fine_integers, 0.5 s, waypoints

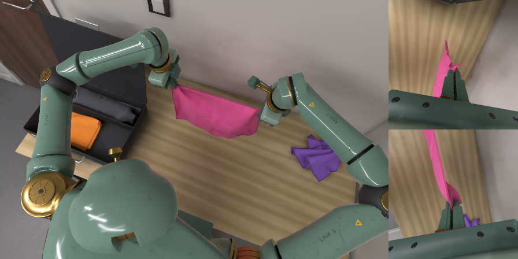R 515 -173 1122, 18 16 -97, 98 -3 18, 2. L 514 127 1125, 18 -17 -97, 98 2 18, 2. Base. Camera 76 -100 1838, 39 13 -91, 36 -93 2
51538,-17269,112210,22070,21839,3847,222,51398,12658,112510,20411,20454,142,216,0,0,0

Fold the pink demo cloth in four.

51401,-17232,110900,21377,21301,2053,36,51264,12711,111308,20506,20651,419,88,4,15,6
